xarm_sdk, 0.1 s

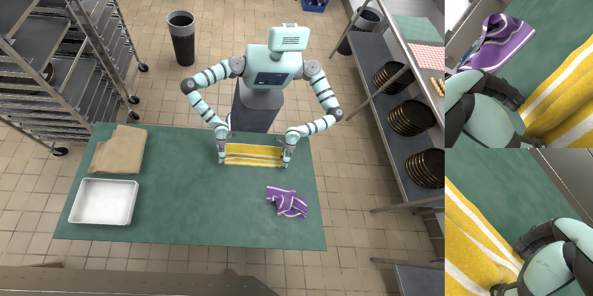R 556 -294 15, 5 0 -100, 100 0 5, 45, tips 13 11 105, 18 69 105, 4 68 105. L 582 80 16, 5 0 -100, -100 7 -5, 48, tips 12 -8 104, 17 -68 105, 3 -69 106. Base. Camera 1022 -376 1147, -43 7 -90, 2 100 7
right.set_servo_cartesian([555.6, -294.2, 15.2, 177.0, 0.0, 89.8])
right.set_gripper_position(474)
right.move_thumb(12.6, 11.2, 104.6)
right.move_index(17.9, 69.1, 105.1)
right.move_middle(3.6, 68.3, 105.1)
left.set_servo_cartesian([582.5, 79.7, 15.6, -176.9, 0.0, -94.2])
left.set_gripper_position(508)
left.move_thumb(12.5, -7.9, 104.3)
left.move_index(17.5, -68.5, 105.5)
left.move_middle(3.3, -68.9, 105.6)
base.move(0.0, 0.0, 0.0)

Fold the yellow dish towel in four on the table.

right.set_servo_cartesian([556.1, -293.9, 15.4, 176.8, 0.0, 89.8])
right.set_gripper_position(463)
right.move_thumb(12.8, 12.7, 104.2)
right.move_index(17.9, 69.4, 105.2)
right.move_middle(3.7, 68.4, 104.9)
left.set_servo_cartesian([583.0, 80.0, 16.9, -176.9, 0.0, -94.2])
left.set_gripper_position(513)
left.move_thumb(13.4, -8.1, 104.3)
left.move_index(17.8, -68.1, 105.8)
left.move_middle(3.3, -69.1, 105.7)
base.move(0.0, -0.1, 0.0)
